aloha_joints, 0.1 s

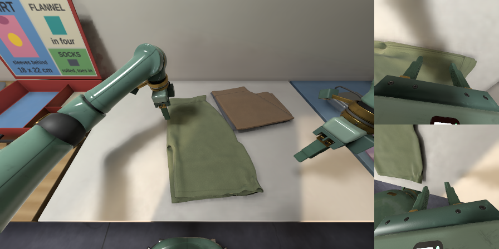R joints 61 81 -36 131 -113 117 -10, 370 -312 131, -9 24 -97, 33 -91 -26, 40. L joints 82 16 -56 80 109 -129 12, 604 81 70, 6 -11 -99, 100 6 5, 66. Torso joints 200. Base. Head 0 50. Camera 207 0 448, 64 0 -76, 0 -100 0
[1.428, 0.277, -0.986, 1.388, 1.907, -2.258, 0.208, 0.60, 1.073, 1.422, -0.624, 2.286, -1.974, 2.041, -0.179, 0.36, 0.200, 0.000, 0.000, 0.000, 0.000, 0.870]

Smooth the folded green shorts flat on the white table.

[1.431, 0.276, -0.988, 1.382, 1.917, -2.261, 0.210, 0.60, 1.073, 1.421, -0.624, 2.287, -1.975, 2.042, -0.178, 0.36, 0.200, 0.000, 0.000, 0.000, 0.000, 0.870]
